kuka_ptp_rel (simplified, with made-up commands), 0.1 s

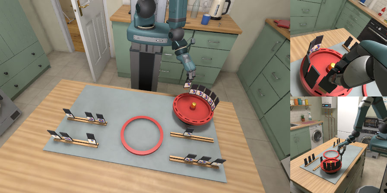R joints -40 25 143 -30 23, 367 296 1008, -6 26 -96, 93 38 5, 0, tips 15 40 125, 20 55 125, 4 53 126. Torso joints 764. Base. Camera 1002 129 1479, -69 -7 -72, -15 99 5

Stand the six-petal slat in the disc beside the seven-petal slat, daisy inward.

PTP_REL {A1 0.07, A2 1.72, A3 -0.43, A4 -1.29, A5 -0.05}
SET_thumb({thumb_x -1.0, thumb_y -0.4, thumb_z 0.0})
